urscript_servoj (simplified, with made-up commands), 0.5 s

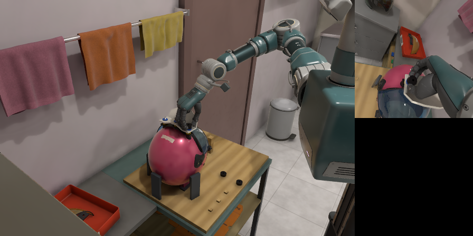R joints -15 101 0 124 93 -35 -4, 433 -269 1084, 1 0 -100, 79 61 1, 19, tips 15 31 123, 24 64 124, 6 65 125, -10 42 56, -22 42 51. Torso joints 821. Base. Camera 330 646 1639, 14 -86 -50, -99 -16 0
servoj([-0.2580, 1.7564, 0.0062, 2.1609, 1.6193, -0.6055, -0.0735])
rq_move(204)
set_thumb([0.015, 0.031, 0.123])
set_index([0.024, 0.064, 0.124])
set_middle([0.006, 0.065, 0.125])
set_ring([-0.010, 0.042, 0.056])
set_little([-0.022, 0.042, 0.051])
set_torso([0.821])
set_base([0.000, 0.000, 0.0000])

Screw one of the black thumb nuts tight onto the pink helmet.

servoj([-0.4764, 1.8153, 0.2146, 2.3541, 0.8838, -0.8930, 1.2243])
rq_move(245)
set_thumb([0.018, 0.048, 0.119])
set_index([0.023, 0.058, 0.123])
set_middle([0.006, 0.056, 0.122])
set_ring([-0.011, 0.044, 0.055])
